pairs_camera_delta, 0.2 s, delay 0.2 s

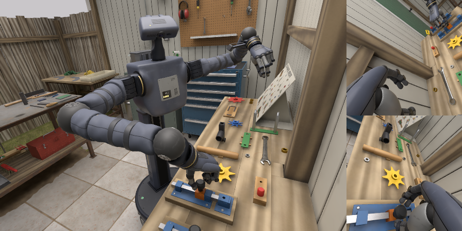R 85 205 548, 7 90 43, 85 -28 45, 34, tips 15 22 124, 24 71 125, 6 72 125, -10 40 66, -21 39 60. L 406 -187 806, 35 92 14, 17 -21 96, 47, tips 15 -16 124, 24 -78 126, 7 -78 125, -10 -40 66, -21 -39 59. Base. Camera 508, -8 -90 -42

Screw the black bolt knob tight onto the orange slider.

R: position x=+0 y=+0 z=+1 rotation rx=-3.7 ry=-44.8 rz=-21.7 grip=-1 thumb thumb_x=+0 thumb_y=+0 thumb_z=+0 index index_x=+0 index_y=-1 index_z=+0 ring ring_x=+0 ring_y=+0 ring_z=+0 little little_x=+0 little_y=+0 little_z=+0 | L: position x=+0 y=+0 z=+0 grip=+1 thumb thumb_x=+0 thumb_y=+0 thumb_z=+0 index index_x=+0 index_y=+0 index_z=+0 ring ring_x=+0 ring_y=+0 ring_z=-1 little little_x=+0 little_y=+0 little_z=+0 | base forward=+0 left=+0 turn_left=+0.0
